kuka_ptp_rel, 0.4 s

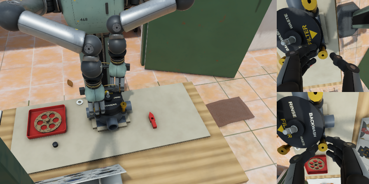R joints 110 15 -111 89 -75 19 166, 552 -62 156, -1 -1 -100, 100 -3 -1, 22, tips 0 -21 145, 23 17 146, 0 19 146, -23 16 146. L joints 113 20 -108 116 -72 15 169, 433 56 157, -1 1 -100, -96 28 1, 37, tips 0 28 145, 23 -26 146, 0 -27 147, -23 -26 146. Torso joints 728. Base. Camera 1189 -75 930, -65 20 -73, 25 97 4

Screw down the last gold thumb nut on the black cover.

R: PTP_REL {A1 0.00, A2 0.03, A3 0.03, A4 0.05, A5 -0.02, A6 -0.02, A7 0.02}
R: GRIP(26.6)
R: SET_thumb({thumb_x 0.0, thumb_y -9.0, thumb_z 2.2})
R: SET_index({index_x 0.0, index_y 3.0, index_z -0.2})
R: SET_middle({middle_x 0.0, middle_y 6.2, middle_z 1.1})
R: SET_ring({ring_x 0.0, ring_y 1.9, ring_z -0.1})
L: GRIP(37.1)
